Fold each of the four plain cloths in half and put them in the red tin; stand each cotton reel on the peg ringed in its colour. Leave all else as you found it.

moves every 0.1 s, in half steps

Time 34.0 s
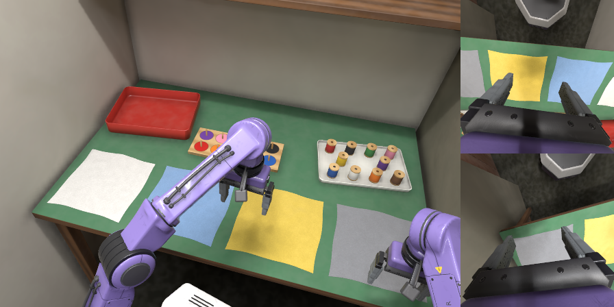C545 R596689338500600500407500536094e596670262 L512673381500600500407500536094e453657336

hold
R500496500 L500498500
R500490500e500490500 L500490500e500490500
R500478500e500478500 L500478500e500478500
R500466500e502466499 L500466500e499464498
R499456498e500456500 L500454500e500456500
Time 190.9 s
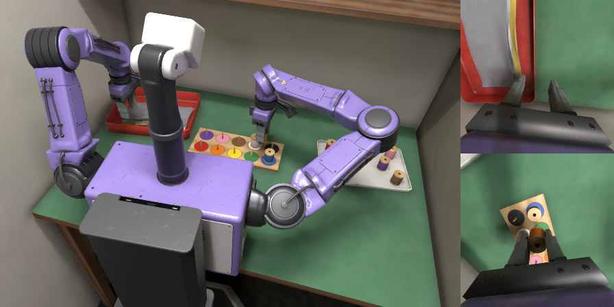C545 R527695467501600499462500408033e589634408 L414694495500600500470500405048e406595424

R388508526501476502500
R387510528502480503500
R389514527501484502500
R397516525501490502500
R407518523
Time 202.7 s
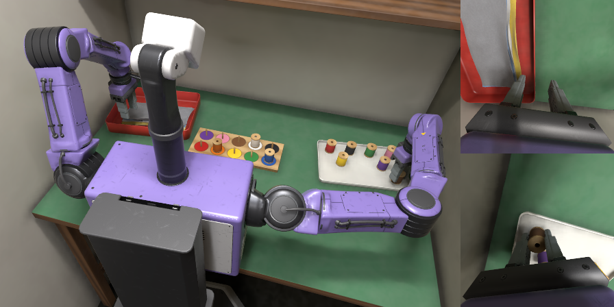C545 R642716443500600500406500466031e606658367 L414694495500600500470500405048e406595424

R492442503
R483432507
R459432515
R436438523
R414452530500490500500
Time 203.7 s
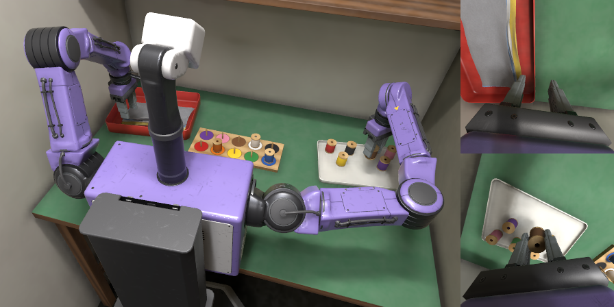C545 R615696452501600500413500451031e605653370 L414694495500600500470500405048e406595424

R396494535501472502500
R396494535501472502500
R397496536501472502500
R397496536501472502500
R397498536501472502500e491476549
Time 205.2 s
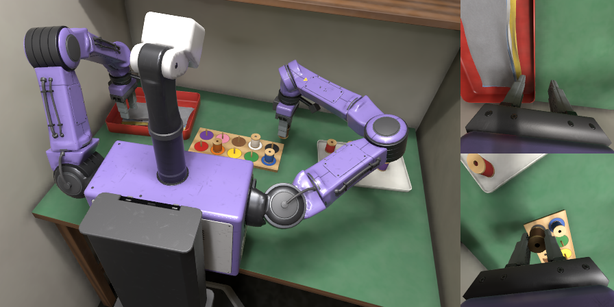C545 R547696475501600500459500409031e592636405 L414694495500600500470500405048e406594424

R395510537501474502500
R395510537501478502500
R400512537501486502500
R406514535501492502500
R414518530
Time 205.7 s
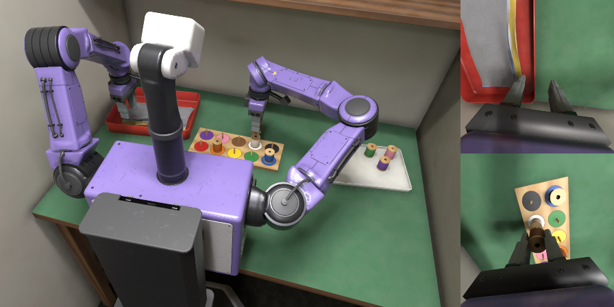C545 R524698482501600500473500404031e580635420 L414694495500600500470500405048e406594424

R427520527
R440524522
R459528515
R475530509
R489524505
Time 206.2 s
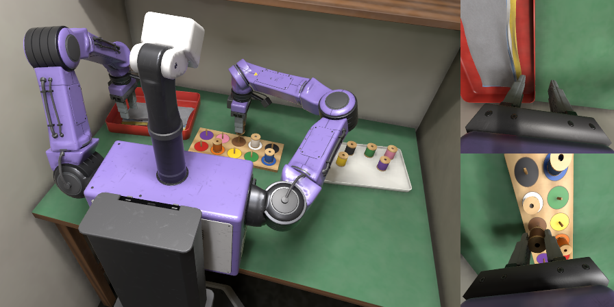C545 R512703487500600500474500404031e571637428 L414694495500600500470500405048e406594424

R497518502
hold
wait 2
R500500500
R500504500
R499508498
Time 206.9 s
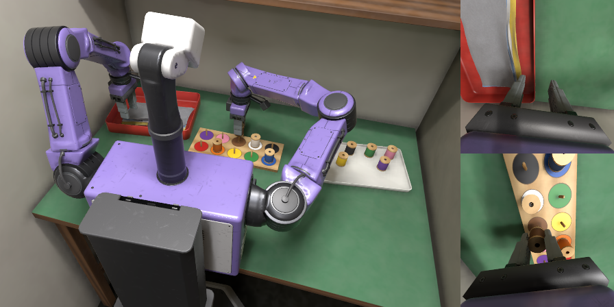C545 R512706487500600500474500404031e571638429 L414694495500600500470500405048e406594424

R499510498
R499510498
R500510500
R500510500
R500512500
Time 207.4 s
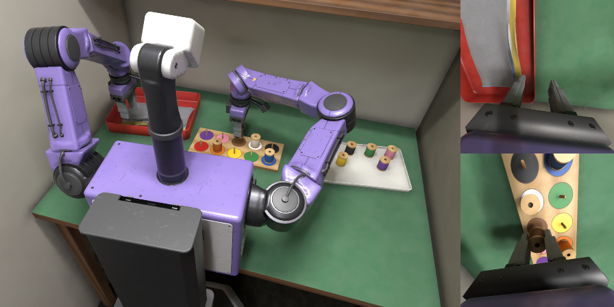C545 R511708487500600500474500404031e571640429 L414694495500600500470500405048e406594424

R502512499
R502514499
R500512500
R500514500
R500512500
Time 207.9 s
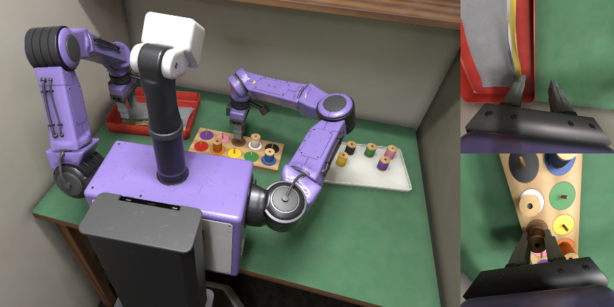C545 R511711487500600500474500404031e571641430 L414694495500600500470500405048e406594424

R500514500
R500512500
R499514498
R500512500
R499510498
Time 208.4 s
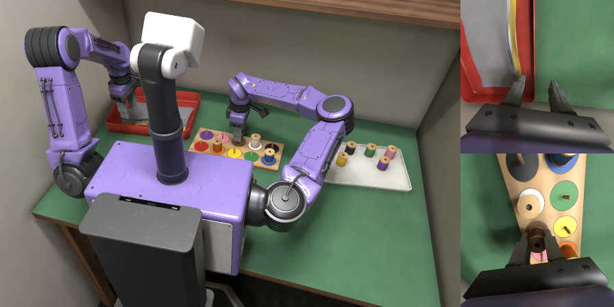C545 R511714487500600500474500404031e571642430 L414694495500600500470500405048e406594424

R500508500
R500506500
R500506500
hold
R500504500
hold
R500500500
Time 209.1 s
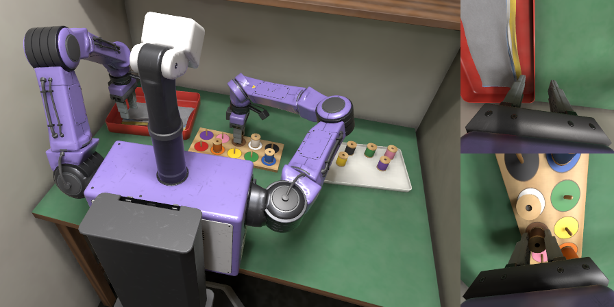C545 R511715487500600500474500404031e571643430 L414694495500600500470500405048e406594424

hold
hold
hold
hold
hold
R500500500500500500512
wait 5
R500494500
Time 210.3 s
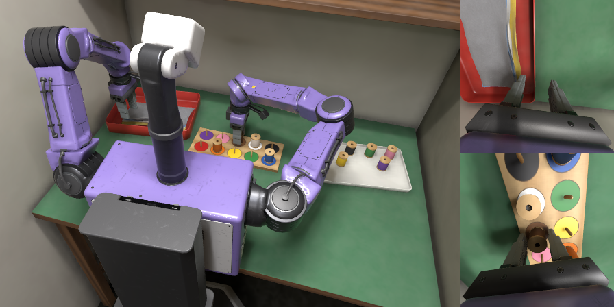C545 R511715487500600500474500404043e571643430 L414694495500600500470500405048e406594424

R500484500
R502470499
R503460498
R511448495
R523442492
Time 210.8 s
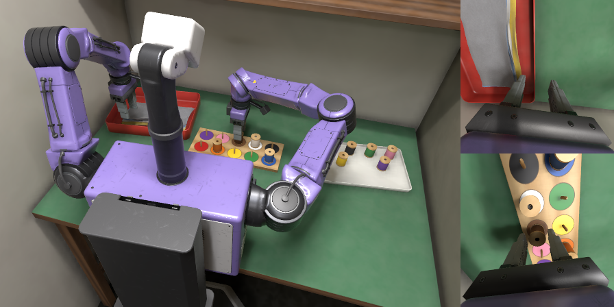C545 R512709486500600500474500404043e572640429 L414694495500600500470500405048e406594424

R547442488
R571452480500502500500
R589466475500508500500
R597476473500514500505
R600484473499520498500
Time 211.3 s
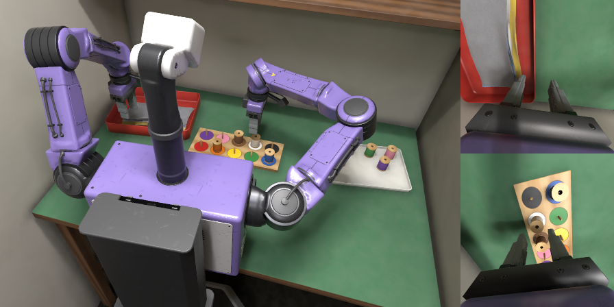C545 R527699482500600501470501405048e582636419 L414694495500600500470500405048e406594424

R600490473497520499500
R600496473497520499500
R601498472500520500500
R601500472499522498500
R601502472499522498500
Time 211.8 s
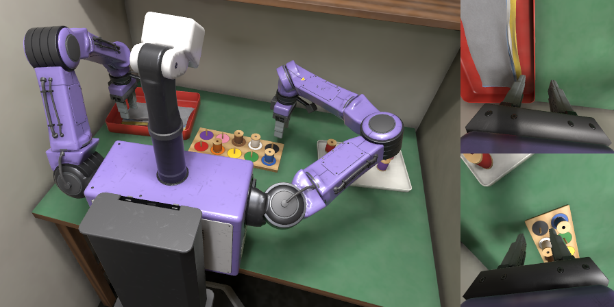C545 R549697477499600501455500410048e593637405 L414694495501600500470500405048e406594424

R600504473499522498500
R600506473500520500500
R600508473500520500500
R601510472499520498500
R600510473499522498500
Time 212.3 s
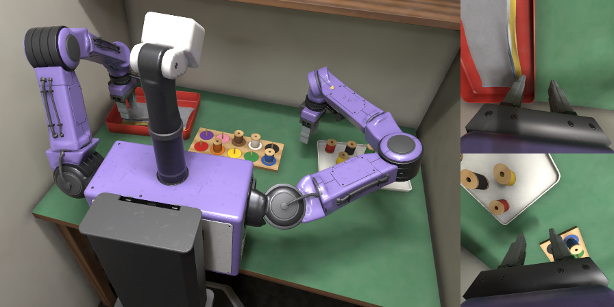C545 R571699471499600500442500419048e600642392 L414694495500600500470500405048e406594424

R600512473499522498500
R598516474499522498500
R598520474499520498500
R587524476499514498500
R573528481
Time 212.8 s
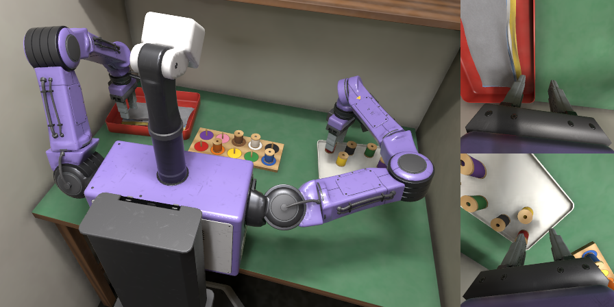C545 R593702465500600500430500429048e604647382 L414694495500600500470500405048e406594424

R552532485
R537532490500502500500
R518526495
R508520497
hold
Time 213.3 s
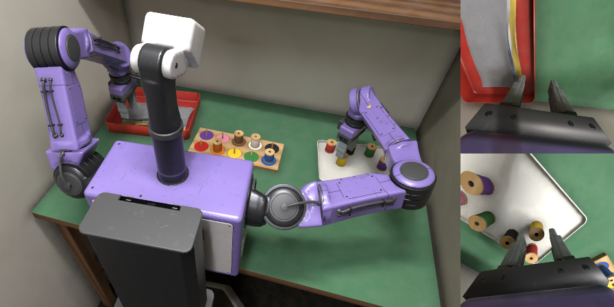C545 R601709463499600500429499430048e604650380 L414694495500600500470500405048e406594424

hold
hold
R500504500
R501510502
R501518502
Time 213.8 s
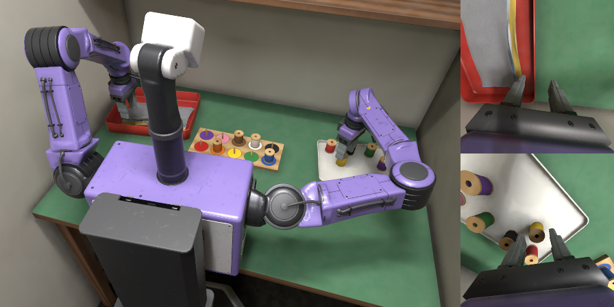C545 R601710463500600500429500430048e604650380 L414694495500600500470500405048e406594424

R499524503
R498528501
R500528500502500499500
R500526500
R500520500
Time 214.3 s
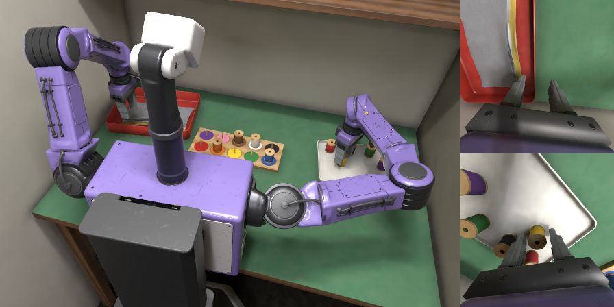C545 R601716464500600500429500430048e605651380 L414694495500600500470500405048e406594424

R500514500
R500508500
R500504500
hold
hold
R500500500499500498492
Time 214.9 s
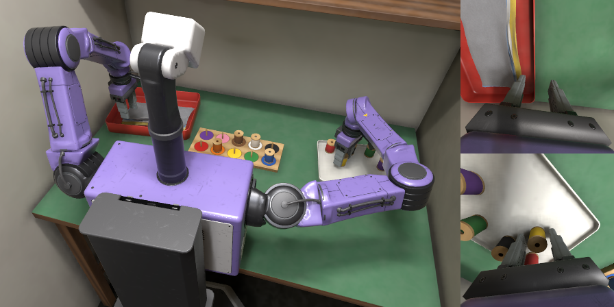C545 R601718464500600500429500430048e605652380 L414694495500600500470500405048e406594424

hold
hold
hold
R499500498500500500482
hold
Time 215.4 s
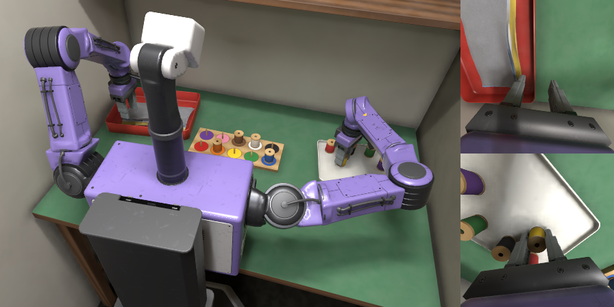C545 R601718464501600500429501430033e605651381 L414694495500600500470500405048e406594424

hold
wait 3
R500492500
R500484500
R500470500
R498458501
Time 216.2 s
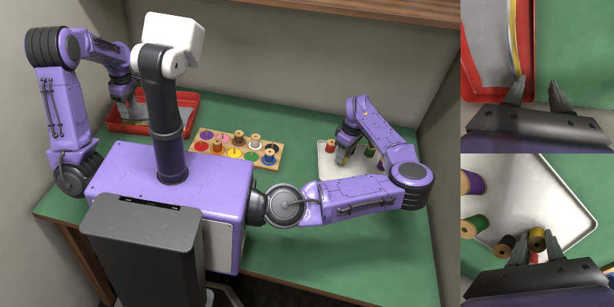C545 R601716463501600500429501430033e605651380 L414694495500600500470500405048e406594424

R496444501
R487434502500498500500
R466428503500496500500
R443430504498492501500
R421444507498486501500
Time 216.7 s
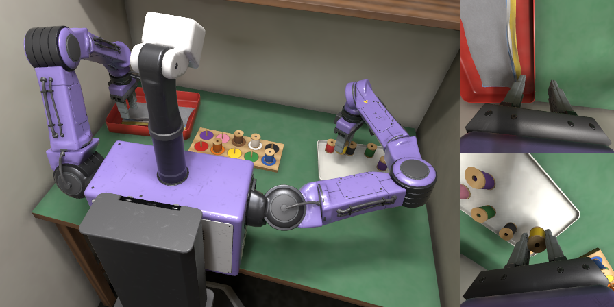C545 R596702464501600500430501428033e604647380 L414694495500600500470500405048e406594424

R407460508498482501500
R400474511500480500500
R397482510501480502500
R397488510501480502500
R396492509501480502500
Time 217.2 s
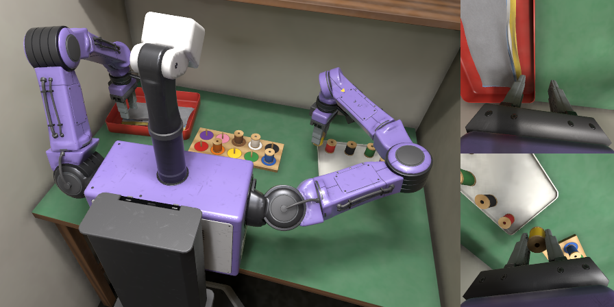C545 R574695466501600500442501419033e602642386 L414694495500600500470500405048e406594424

R396494509499480503500
R394496510499480503500
R395498511499480503500
R395502511501480502500e476488554
R394502510501480502500
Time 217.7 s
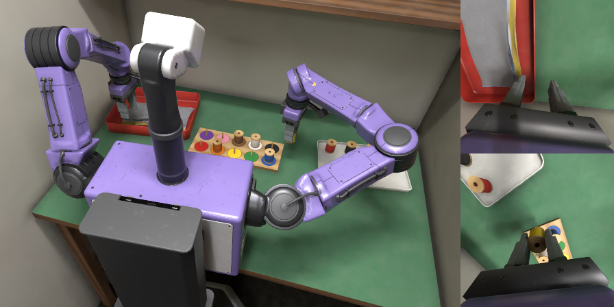C545 R551694468500600500455500411033e596637397 L414694495500600500470500405048e406594424

R394504510501480502500
R394504510501480502500
R397508510501480502500
R397510510501480502500
R397512510501482502500
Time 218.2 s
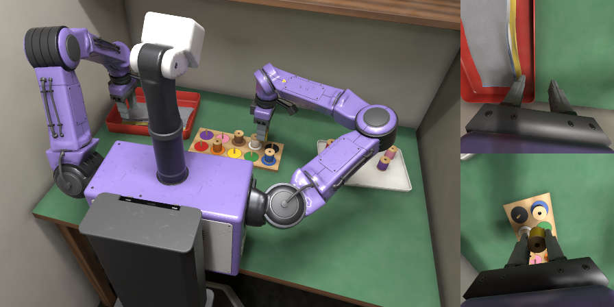C545 R528696470500600500469500405033e588634411 L414694495500600500470500405048e406594424

R404514510501488502500
R413518509
R429522508
R444526506
R463530505
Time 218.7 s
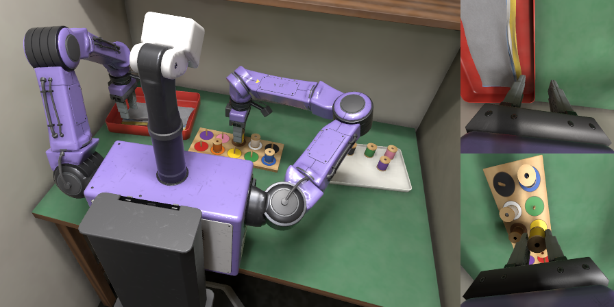C545 R510700471500600500474500403033e577634422 L414694495500600500470500405048e406594424

R478532503
R491526501
R498518501
hold
hold
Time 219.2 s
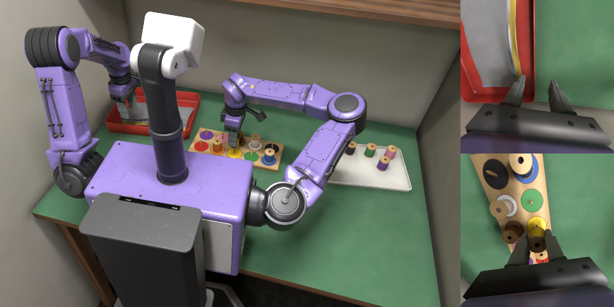C545 R507705472500600501474501403033e576636425 L414694495500600500470500405048e406594424

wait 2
R500504500
R500510500497500499500
R500514500
R501512502
R499510503
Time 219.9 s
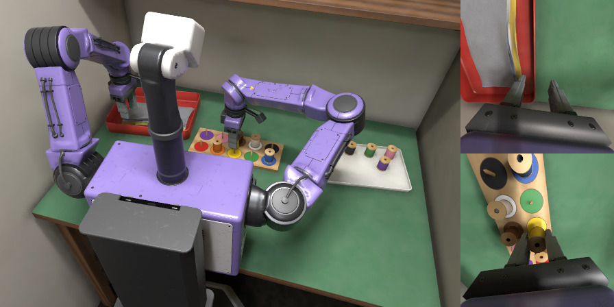C545 R507707472500600499474499403033e575637425 L414694495500600500470500405048e406594424

R500510500
R500510500
R500512500
R500512500
R500512500
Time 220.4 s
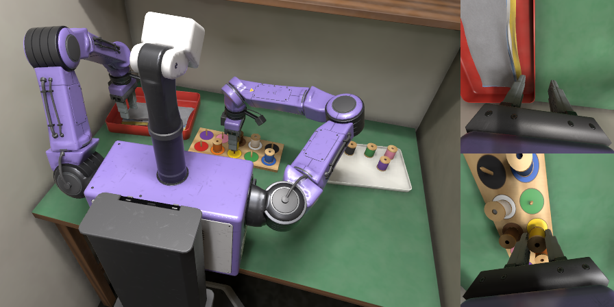C545 R507710472500600499474499403033e575638426 L414694495500600500470500405048e406594424

R499512498
R500512500
R500514500
R500512500
R500512500
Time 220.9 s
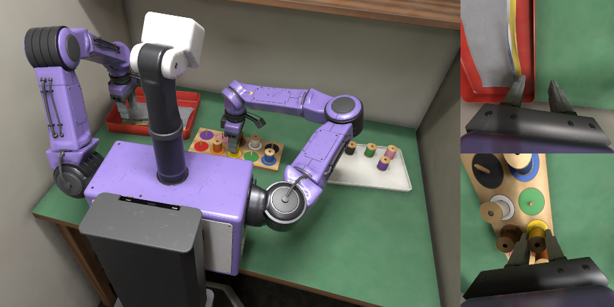C545 R507712472500600500474499403033e575640426 L414694495500600500470500405048e406594424

R499512498
R499514498
R500512500
R500510500
R500506500
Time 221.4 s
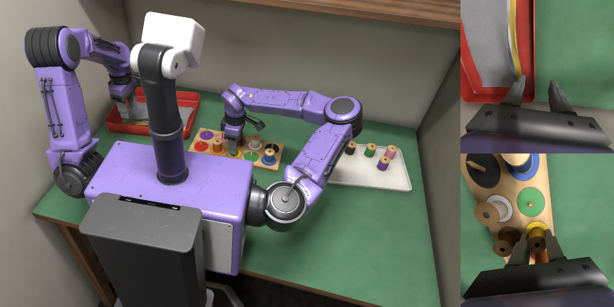C545 R507715472500600499474499403033e575641427 L414694495500600500470500405048e406594424

R500504500
R500504500
hold
R500500500
hold
hold
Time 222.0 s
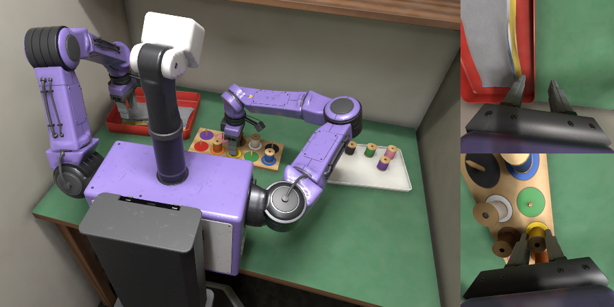C545 R507715472500600499474499403033e575641427 L414694495500600500470500405048e406594424

hold
hold
hold
R500500500500500500510
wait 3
R500492500
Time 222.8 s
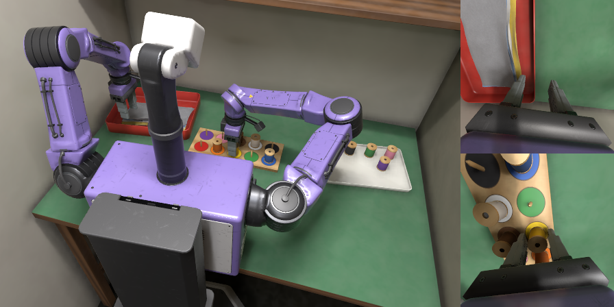C545 R507715472500600499474499403043e575641427 L414694495500600500470500405048e406594424

R500484500
R502470499
R503458498
R517448496
R533442495
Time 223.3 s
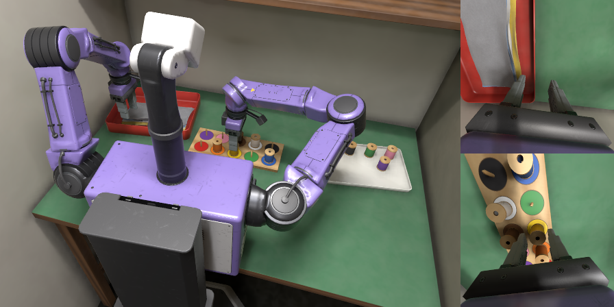C545 R509707472500600500474500403043e576638425 L414694495500600500470500405048e406594424

R561446494
R583456491500502500500
R599468488499506498500
R607478488499510498500
R608486487499516498500
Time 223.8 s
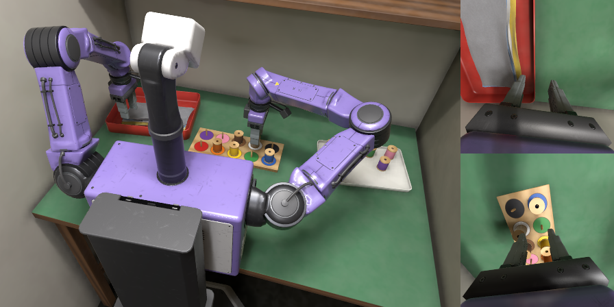C545 R528699470500600500470500404043e586635413 L414694495500600500470500405048e406594424

R608490487500522500505
R608492487499526498500
R611494487499528498500
R611496487499528498500
R611500487499530498500
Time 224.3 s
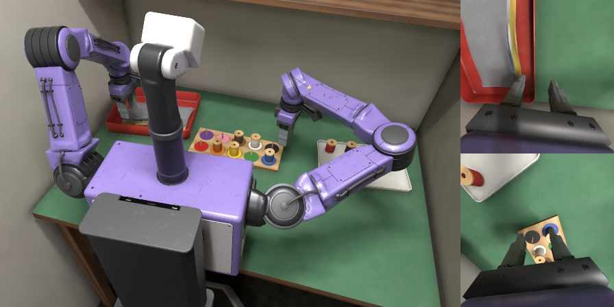C545 R552697467499600500452500412048e597638398 L414694495501600500470500405048e406594424

R609500488499528498500
R609500488499528498500
R609502488501528497500
R611504487501530497500
R611506487501528497500
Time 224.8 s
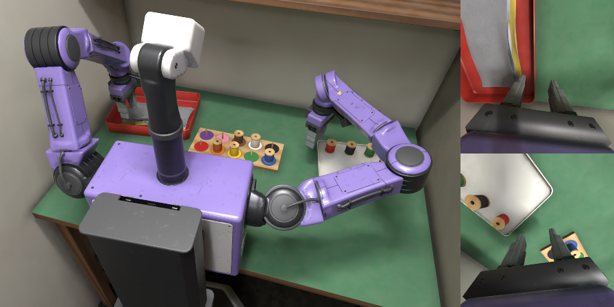C545 R576698464500600500434500424048e602643386 L414694495501600500470500405048e406594424

R611506487499528498500
R611506487499528498500
R611506487499530498500
R611508487499528498500
R611510487499528498500
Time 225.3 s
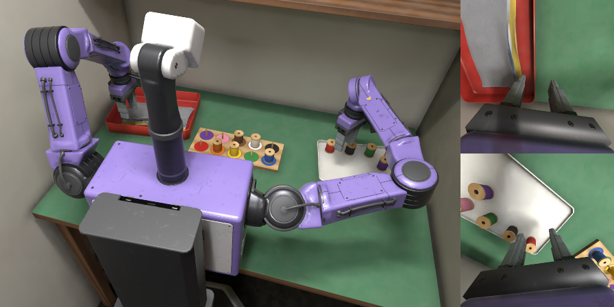C545 R600699462500600500420500440048e604647379 L414694495500600500470500405048e406594424

R611512487499528498500
R609512488501528497500
R608514487502526499500
R607518488502524499500
R597522487
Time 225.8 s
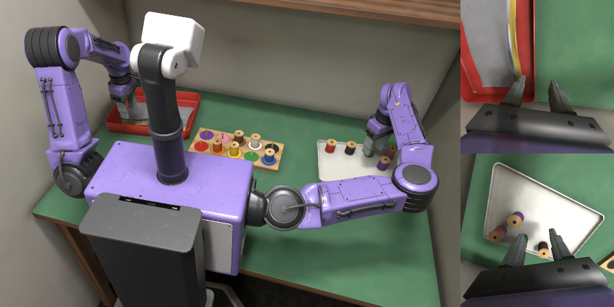C545 R624702459499600500410500457048e605649377 L414694495500600500470500405048e406594424

R583524491499508498500
R562528493
R543530496
R525526498
R512518500
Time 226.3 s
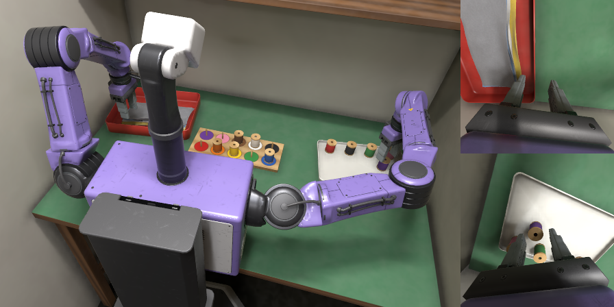C545 R635708458500600500409500459048e604650380 L414694495500600500470500405048e406594424

R503510501
hold
hold
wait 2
R500504500
R501510502
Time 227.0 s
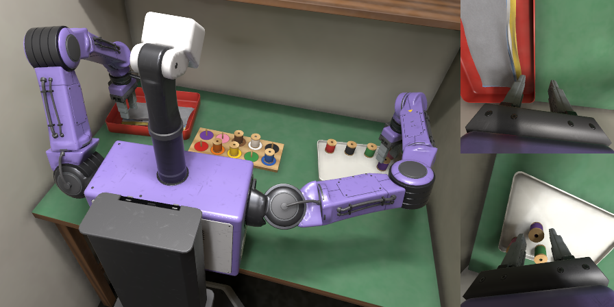C545 R635709458500600500409500459048e604650380 L414694495500600500470500405048e406594424

R501518502
R501524502
R501530502
R501530502
R501526502
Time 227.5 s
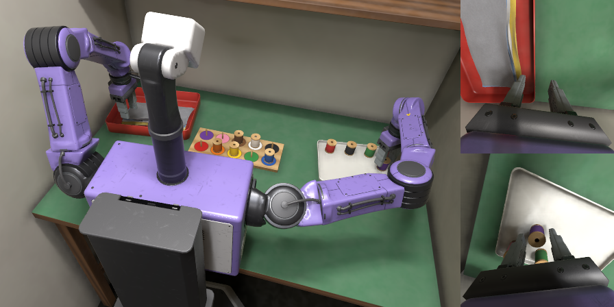C545 R636714459500600500409500459048e604651381 L414694495500600500470500405048e406594424

R500520500
R500514500
R500510500
hold
hold
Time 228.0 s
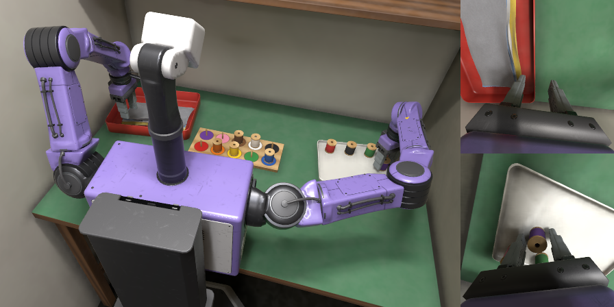C545 R636718459500600500409500459048e604652382 L414694495500600500470500405048e406594424

hold
R500498500500498500492
hold
hold
hold
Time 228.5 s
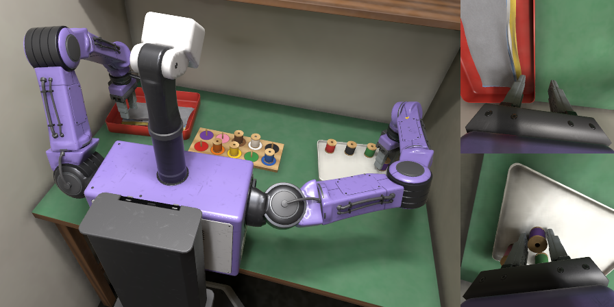C545 R636718459500600500409500458040e604652382 L414694495500600500470500405048e406594424

R499500498500500500482
hold
hold
R500500500
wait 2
R500492500
R500484500
